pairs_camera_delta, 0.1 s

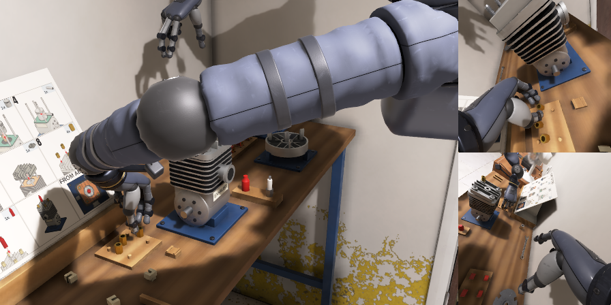R -110 -259 1244, 1 91 42, -69 32 -65, 96, tips 15 -12 123, 24 104 125, 7 106 125, -10 40 66, -21 39 59. L -179 137 989, 1 91 41, -27 40 -88, 21, tips 15 -29 124, 24 -65 126, 6 -65 126, -10 -40 66, -21 -39 59. Base. Camera 1380, -1 -91 -42

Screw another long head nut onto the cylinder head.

R: position x=+0 y=+0 z=+0 thumb thumb_x=+0 thumb_y=+0 thumb_z=+0 index index_x=+0 index_y=+2 index_z=-1 middle middle_x=+0 middle_y=+0 middle_z=+0 ring ring_x=+0 ring_y=+0 ring_z=+0 little little_x=+0 little_y=+0 little_z=+0 | L: position x=+0 y=+9 z=+4 rotation rx=+0.1 ry=-0.1 rz=+0.1 grip=-1 thumb thumb_x=+0 thumb_y=+0 thumb_z=+0 index index_x=+0 index_y=+0 index_z=+0 middle middle_x=+0 middle_y=+0 middle_z=+0 little little_x=+0 little_y=+0 little_z=+0 | base forward=+0 left=+0 turn_left=+0.0
